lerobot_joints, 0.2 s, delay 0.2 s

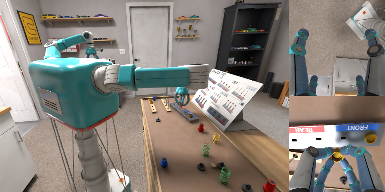R joints 57 82 -60 101 -89 82 28, 439 -434 947, -1 0 -100, -100 -7 1, 19, tips 0 -16 122, 17 0 122, 0 16 122, -16 0 122. L joints 96 85 -64 113 -63 104 -36, 368 328 1179, -1 0 -100, 0 -100 0, 126, tips 0 73 123, 73 0 123, 0 -73 123, -73 0 123. Torso joints 467. Base. Camera -344 -677 1327, 77 52 -37, 55 -83 -4
{"right_j1.pos": 57.3, "right_j2.pos": 81.6, "right_j3.pos": -60.3, "right_j4.pos": 100.6, "right_j5.pos": -89.1, "right_j6.pos": 82.2, "right_j7.pos": 27.5, "right_grip.pos": 15, "right_thumb_x.pos": 0.0, "right_thumb_y.pos": -16.5, "right_thumb_z.pos": 122.3, "right_index_x.pos": 16.9, "right_index_y.pos": 0.0, "right_index_z.pos": 122.4, "right_middle_x.pos": 0.0, "right_middle_y.pos": 16.3, "right_middle_z.pos": 122.0, "right_ring_x.pos": -15.8, "right_ring_y.pos": 0.0, "right_ring_z.pos": 122.1, "left_j1.pos": 96.0, "left_j2.pos": 85.4, "left_j3.pos": -63.9, "left_j4.pos": 113.3, "left_j5.pos": -62.9, "left_j6.pos": 104.0, "left_j7.pos": -36.4, "left_grip.pos": 100, "left_thumb_x.pos": 0.0, "left_thumb_y.pos": 72.7, "left_thumb_z.pos": 123.1, "left_index_x.pos": 72.8, "left_index_y.pos": 0.0, "left_index_z.pos": 123.1, "left_middle_x.pos": 0.0, "left_middle_y.pos": -72.8, "left_middle_z.pos": 123.1, "left_ring_x.pos": -72.8, "left_ring_y.pos": 0.0, "left_ring_z.pos": 123.1, "t1.pos": 467.0, "forward.pos": 0.0, "left.pos": 0.0, "turn_left.pos": 0.0}

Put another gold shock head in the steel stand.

{"right_j1.pos": 54.4, "right_j2.pos": 81.6, "right_j3.pos": -61.2, "right_j4.pos": 97.0, "right_j5.pos": -90.1, "right_j6.pos": 79.2, "right_j7.pos": 20.8, "right_grip.pos": 4, "right_thumb_x.pos": 0.0, "right_thumb_y.pos": -8.8, "right_thumb_z.pos": 118.9, "right_index_x.pos": 4.2, "right_index_y.pos": 0.0, "right_index_z.pos": 116.5, "right_middle_x.pos": 0.0, "right_middle_y.pos": 3.7, "right_middle_z.pos": 116.1, "right_ring_x.pos": -3.9, "right_ring_y.pos": 0.0, "right_ring_z.pos": 116.6, "left_j1.pos": 96.0, "left_j2.pos": 85.4, "left_j3.pos": -63.9, "left_j4.pos": 113.3, "left_j5.pos": -62.9, "left_j6.pos": 104.0, "left_j7.pos": -36.4, "left_grip.pos": 100, "left_thumb_x.pos": 0.0, "left_thumb_y.pos": 72.7, "left_thumb_z.pos": 123.1, "left_index_x.pos": 72.8, "left_index_y.pos": 0.0, "left_index_z.pos": 123.1, "left_middle_x.pos": 0.0, "left_middle_y.pos": -72.8, "left_middle_z.pos": 123.1, "left_ring_x.pos": -72.8, "left_ring_y.pos": 0.0, "left_ring_z.pos": 123.1, "t1.pos": 467.0, "forward.pos": 0.1, "left.pos": 0.0, "turn_left.pos": 0.0}
